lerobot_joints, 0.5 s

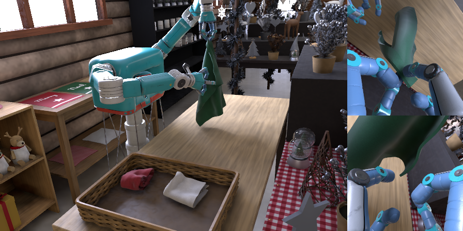R joints 77 63 -69 113 110 -14 69, 499 -45 1086, 33 90 -27, 94 -34 1, 37, tips 0 -27 121, 19 0 91, 0 23 123, -19 0 91. L joints 131 37 -83 60 126 -107 56, 456 73 1273, 5 -3 -100, -100 0 -5, 2, tips 0 5 120, 19 0 91, 0 -10 123, -19 0 91. Torso joints 416. Base. Camera 988 -1302 1445, -45 82 -36, 89 46 -7
{"right_j1.pos": 76.6, "right_j2.pos": 63.0, "right_j3.pos": -69.3, "right_j4.pos": 112.5, "right_j5.pos": 110.3, "right_j6.pos": -13.5, "right_j7.pos": 69.5, "right_grip.pos": 29, "right_thumb_x.pos": 0.0, "right_thumb_y.pos": -27.1, "right_thumb_z.pos": 120.7, "right_index_x.pos": 19.1, "right_index_y.pos": 0.0, "right_index_z.pos": 90.9, "right_middle_x.pos": 0.0, "right_middle_y.pos": 23.1, "right_middle_z.pos": 123.3, "right_ring_x.pos": -19.1, "right_ring_y.pos": 0.0, "right_ring_z.pos": 90.9, "left_j1.pos": 130.8, "left_j2.pos": 36.7, "left_j3.pos": -83.1, "left_j4.pos": 60.0, "left_j5.pos": 125.6, "left_j6.pos": -106.9, "left_j7.pos": 56.1, "left_grip.pos": 2, "left_thumb_x.pos": 0.0, "left_thumb_y.pos": 5.3, "left_thumb_z.pos": 120.0, "left_index_x.pos": 19.3, "left_index_y.pos": 0.0, "left_index_z.pos": 91.1, "left_middle_x.pos": 0.0, "left_middle_y.pos": -10.1, "left_middle_z.pos": 123.3, "left_ring_x.pos": -19.5, "left_ring_y.pos": 0.0, "left_ring_z.pos": 91.1, "t1.pos": 416.1, "forward.pos": 0.0, "left.pos": 0.0, "turn_left.pos": 0.0}

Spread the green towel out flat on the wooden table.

{"right_j1.pos": 81.6, "right_j2.pos": 56.6, "right_j3.pos": -74.8, "right_j4.pos": 107.4, "right_j5.pos": 105.7, "right_j6.pos": -10.5, "right_j7.pos": 75.0, "right_grip.pos": 30, "right_thumb_x.pos": 0.0, "right_thumb_y.pos": -27.9, "right_thumb_z.pos": 120.7, "right_index_x.pos": 19.2, "right_index_y.pos": 0.0, "right_index_z.pos": 90.9, "right_middle_x.pos": 0.0, "right_middle_y.pos": 23.4, "right_middle_z.pos": 123.4, "right_ring_x.pos": -19.2, "right_ring_y.pos": 0.0, "right_ring_z.pos": 90.9, "left_j1.pos": 130.8, "left_j2.pos": 36.7, "left_j3.pos": -83.1, "left_j4.pos": 60.0, "left_j5.pos": 125.7, "left_j6.pos": -106.9, "left_j7.pos": 56.2, "left_grip.pos": 0, "left_thumb_x.pos": 0.0, "left_thumb_y.pos": -0.8, "left_thumb_z.pos": 116.1, "left_index_x.pos": 19.2, "left_index_y.pos": 0.0, "left_index_z.pos": 91.5, "left_middle_x.pos": 0.0, "left_middle_y.pos": -1.6, "left_middle_z.pos": 119.2, "left_ring_x.pos": -19.6, "left_ring_y.pos": 0.0, "left_ring_z.pos": 91.0, "t1.pos": 416.1, "forward.pos": 0.0, "left.pos": 0.0, "turn_left.pos": 0.0}
